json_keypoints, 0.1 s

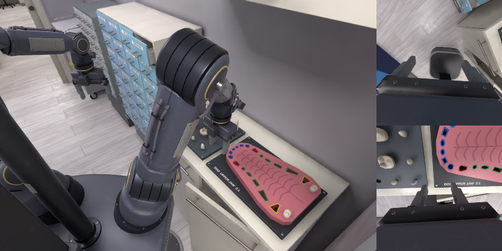R 287 -379 873, -1 0 -100, -70 -72 1, 54. L 456 134 955, 0 0 -100, 0 -100 0, 110. Base. Camera -257 -352 1454, 74 11 -66, 11 -99 -4
{"right": {"points": [288.2, -378.4, 992.9, 313.4, -352.3, 872.6, 261.5, -405.5, 873.2]}, "left": {"points": [456.5, 133.5, 1074.7, 456.4, 68.6, 954.7, 456.5, 198.6, 954.8]}, "base": [0.0, 0.0, 0.000]}

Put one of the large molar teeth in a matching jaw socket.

{"right": {"points": [341.3, -353.9, 988.2, 368.0, -328.0, 868.2, 314.9, -379.9, 868.2]}, "left": {"points": [456.4, 133.6, 1074.7, 456.3, 68.6, 954.7, 456.4, 198.6, 954.6]}, "base": [0.0, 0.1, 0.000]}
